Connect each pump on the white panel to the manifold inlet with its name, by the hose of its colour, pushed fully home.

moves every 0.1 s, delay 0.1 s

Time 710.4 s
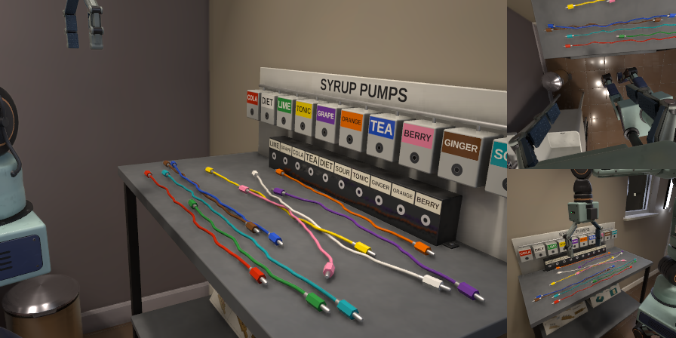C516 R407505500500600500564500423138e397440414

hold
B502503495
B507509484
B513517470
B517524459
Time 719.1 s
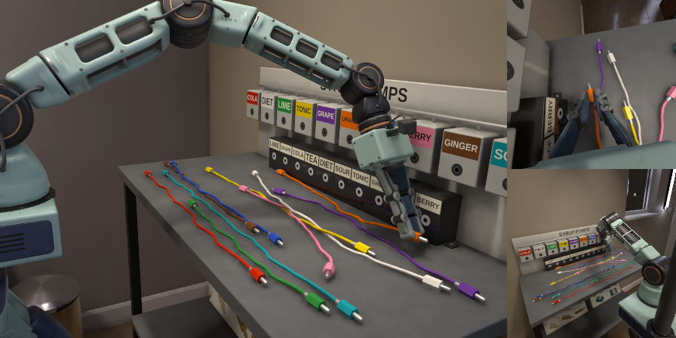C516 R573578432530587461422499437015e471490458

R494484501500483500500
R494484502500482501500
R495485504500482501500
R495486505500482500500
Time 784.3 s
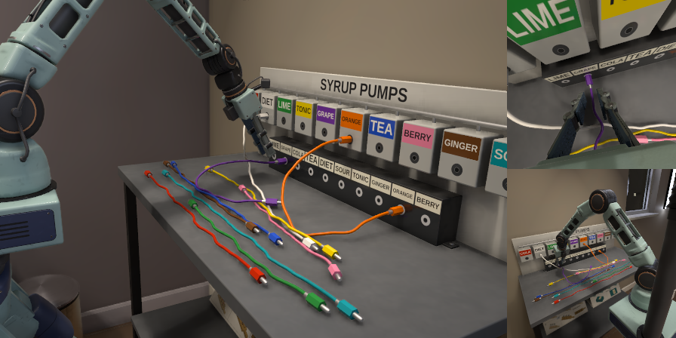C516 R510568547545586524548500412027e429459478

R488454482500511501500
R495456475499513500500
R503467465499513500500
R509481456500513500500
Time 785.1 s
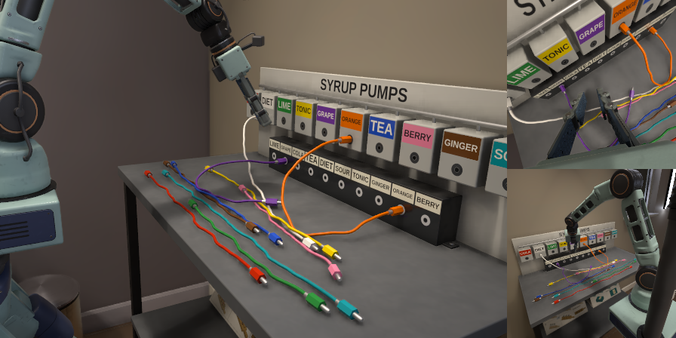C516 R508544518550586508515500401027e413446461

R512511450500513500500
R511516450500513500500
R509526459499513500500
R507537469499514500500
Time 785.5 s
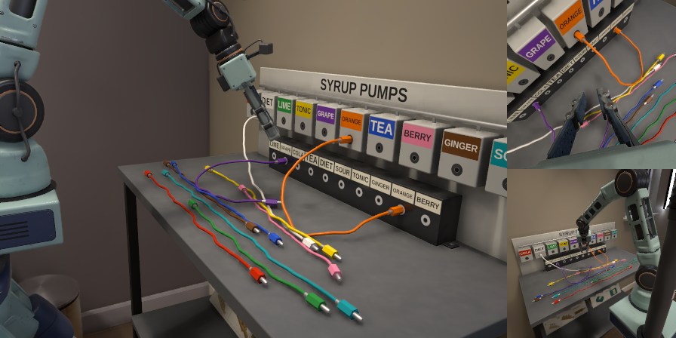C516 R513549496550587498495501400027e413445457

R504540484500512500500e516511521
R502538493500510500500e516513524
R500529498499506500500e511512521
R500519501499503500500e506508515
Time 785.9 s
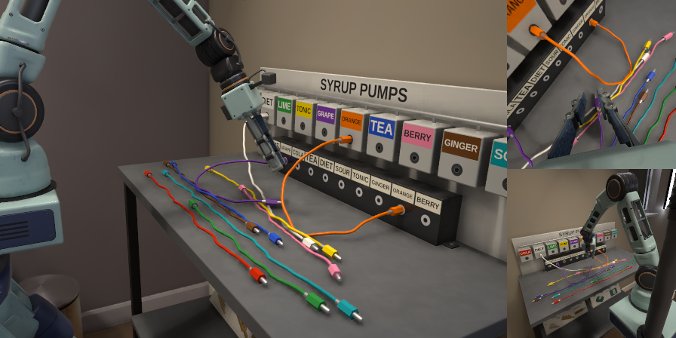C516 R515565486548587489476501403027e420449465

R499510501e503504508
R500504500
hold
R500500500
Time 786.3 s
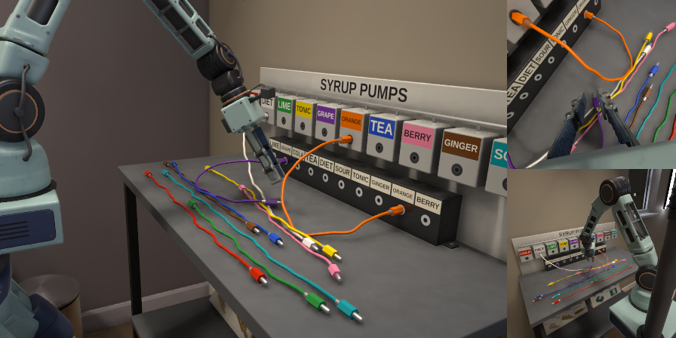C516 R515571487548587487474500404027e422452470

hold
hold
R496506501500501498494
R493513502499501497500
R492519503499501498500
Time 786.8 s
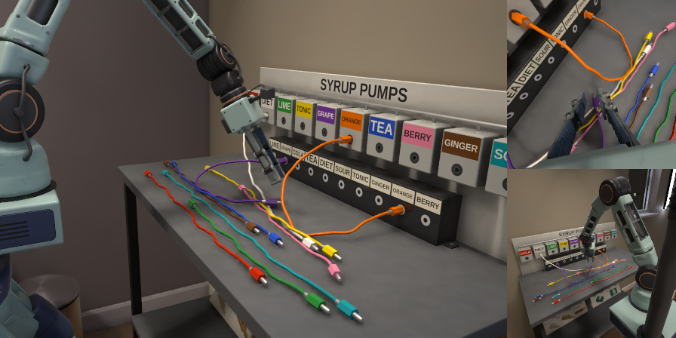C516 R514572487549586486473500404026e421452471

R494522501499501498500
R498520500
R499515501
R500510500
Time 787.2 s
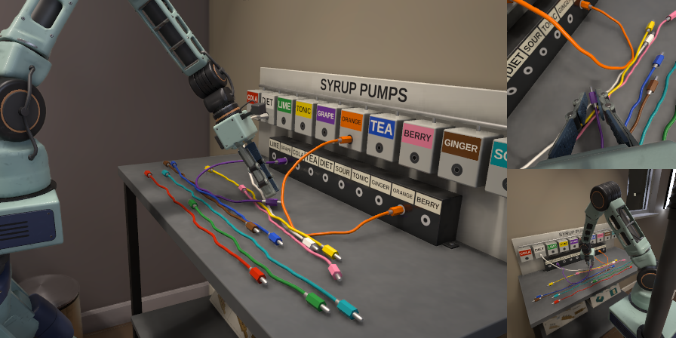C516 R512581487551584484472499404021e420456480

R500507500
R500503503
R501501506
R502500507
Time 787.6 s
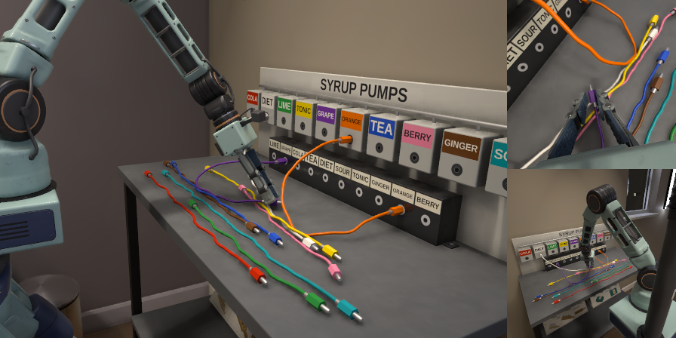C516 R512584488551584484472499404021e421458483

R502500507
R502500507
R502500506
hold
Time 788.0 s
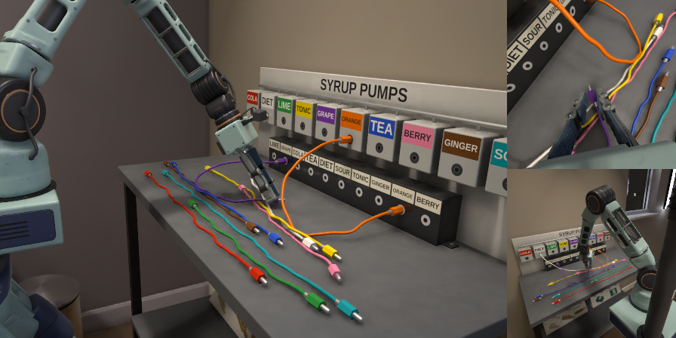C516 R513584491551584484472499404021e422459483

hold
hold
R499502501
R499504501
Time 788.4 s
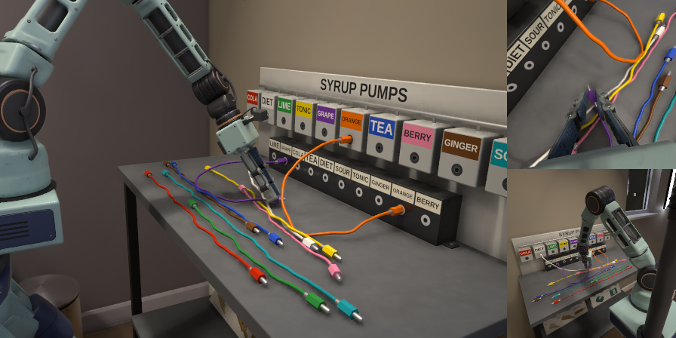C516 R513584492551584484472499404021e422459484

R499504500
R499503500
hold
hold
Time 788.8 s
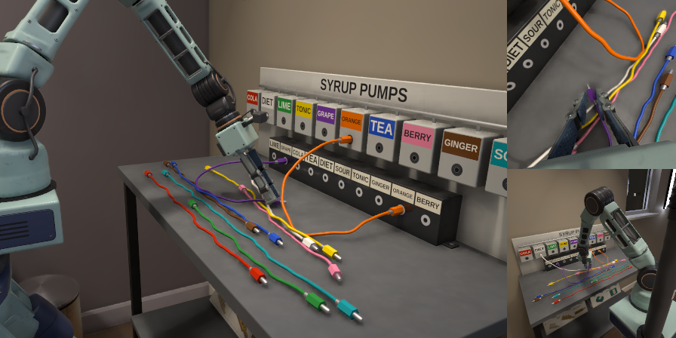C516 R513585492551584485472500404021e422460485

R500502500500500501479
hold
hold
R500501501
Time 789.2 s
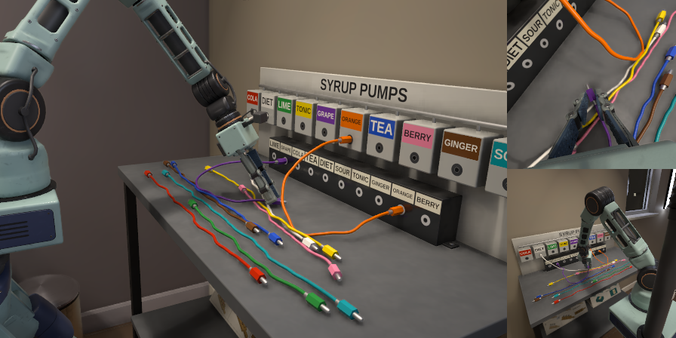C516 R513585492551585484472499404016e422460484

hold
hold
hold
hold
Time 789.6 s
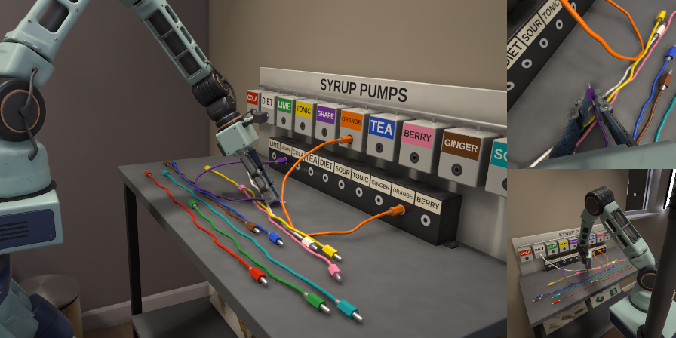C516 R513585492551585484472499404014e422460484

R500493501
R500484501
R500472500500499500500
R500464500500497500500
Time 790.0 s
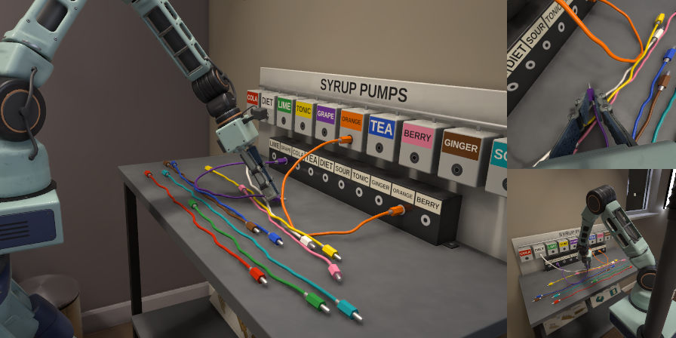C516 R513582492551585485472499404014e421458482

R500458500500491500500
R501455499500486501500
R502454500500483501500
R503454501500483501500
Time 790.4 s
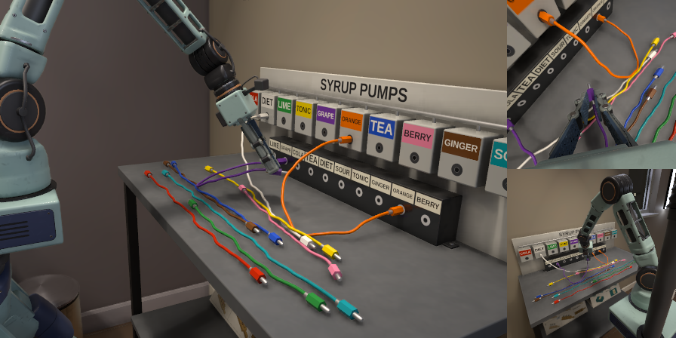C516 R513564492552585491485499401014e417449467

R505455504500483501500
R509457507500482501500
R516466515500482501500
R523479523500482501500
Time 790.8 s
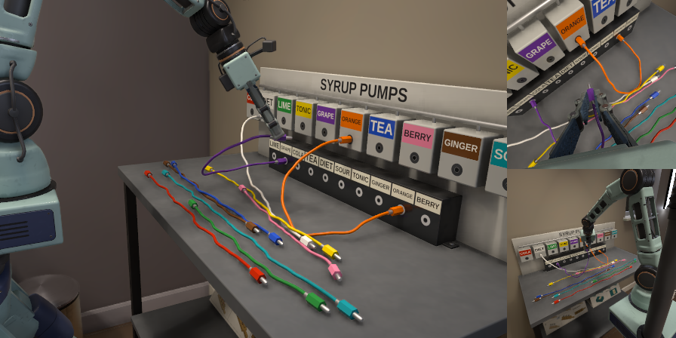C516 R515544494551586505511500401014e412443452

R528494528499482501500
R530506529500483500500
R527515525500485500500
R522519518500487500500
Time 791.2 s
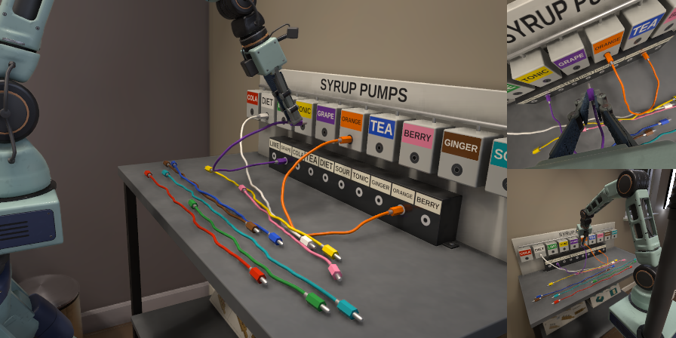C516 R526540505547587518536500407014e422447454

R515516511501492499500
R510510506501497499500
R506505504
hold
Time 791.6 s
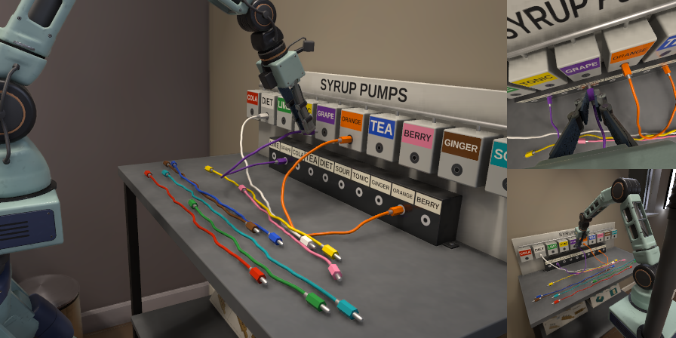C516 R534546510544586524548500412014e432451456

R501501500
hold
hold
hold
R501501502501501498500
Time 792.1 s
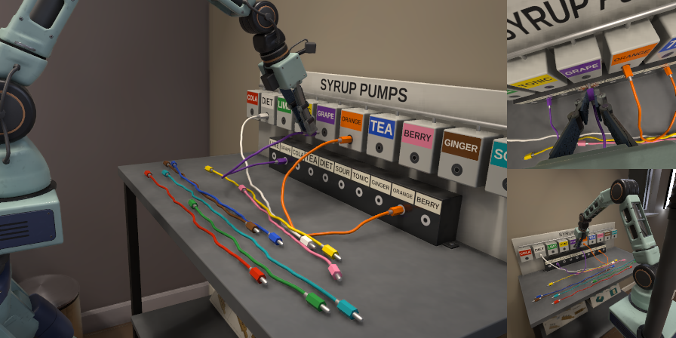C516 R535547511544586524548500412014e433452457

R502502503502501496500
R503501504502501496500
R504501503502501497500
R505501503
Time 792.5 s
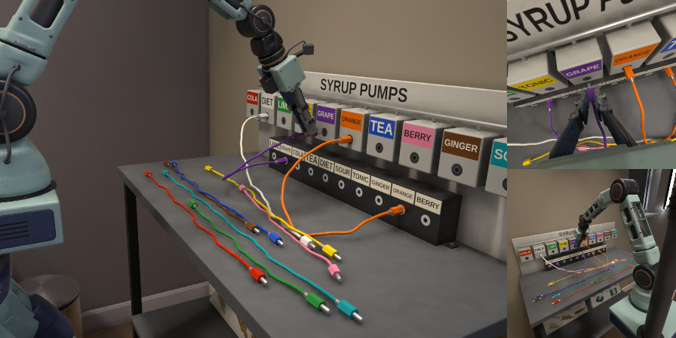C516 R535548512548584525547500411014e432452457

R505501502
R505500503
R505499503
R506500503
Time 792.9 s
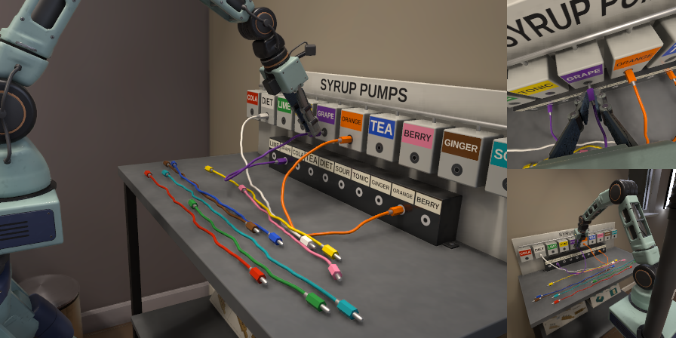C516 R538548513549583526546500411014e433452458

R507500504
R510500505
R512500507
R510500505
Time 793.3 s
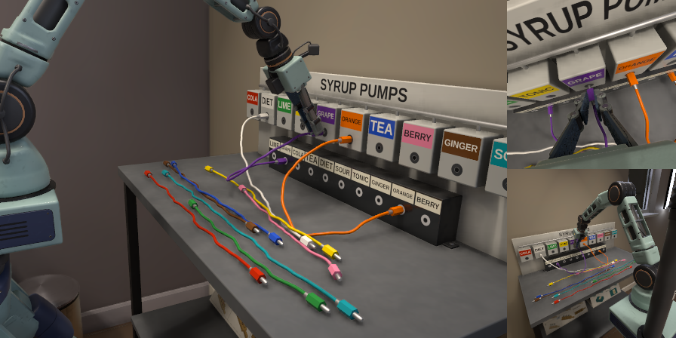C516 R540548514549584525546500411014e435454459

hold
R508500504
hold
R508500504501500498510
R504500502500500499507
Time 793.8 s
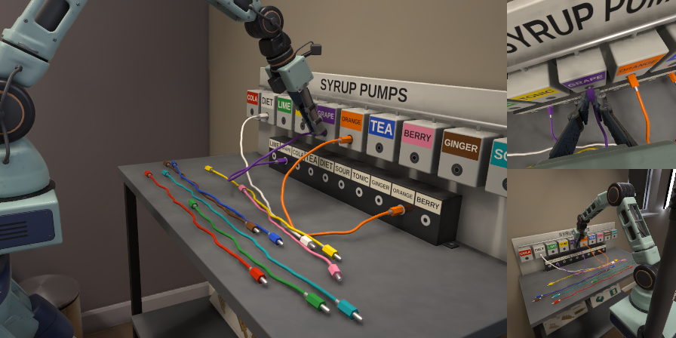C516 R540548514548584525546500411013e436455459

R498502498
R494502496499500501500
R497502498499500502500
R500505500499500503500
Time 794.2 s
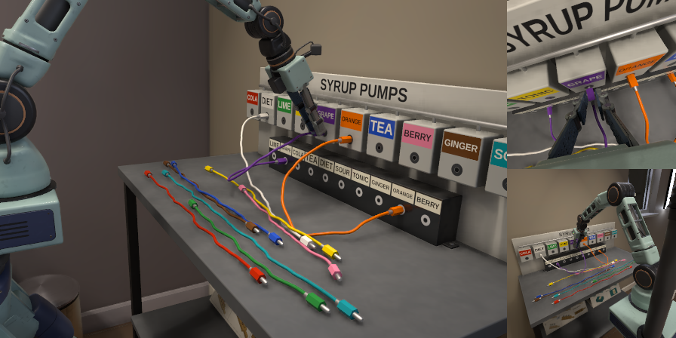C516 R540548514547585524546500411021e436454459

R500504500499500503500
R500502500
hold
hold
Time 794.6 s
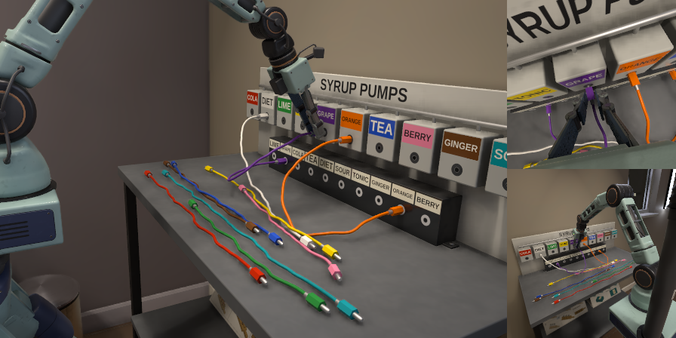C516 R540550514544586523546500411021e438456460

R500500500500500500479
hold
hold
hold
hold
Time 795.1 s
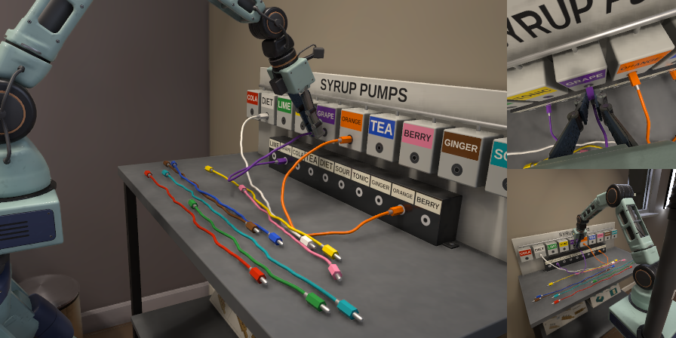C516 R540550514544587523546500411014e438456460

hold
hold
R503499501
R507499503
